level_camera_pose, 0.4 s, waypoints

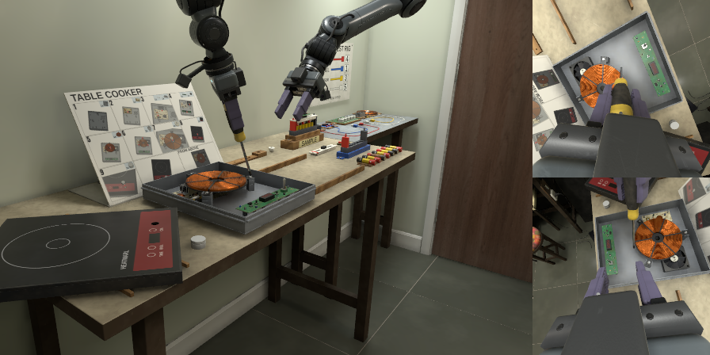R 60 176 1099, -43 71 -56, -79 0 61, 46. L -70 180 1000, 24 94 24, 28 16 -94, 30. Base. Camera 1195, 0 30 95, 100 -2 0
R515544525457571444421500561046 L483545500524594524528516406030 B500500500

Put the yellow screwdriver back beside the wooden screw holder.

L488545502529591531571501430000
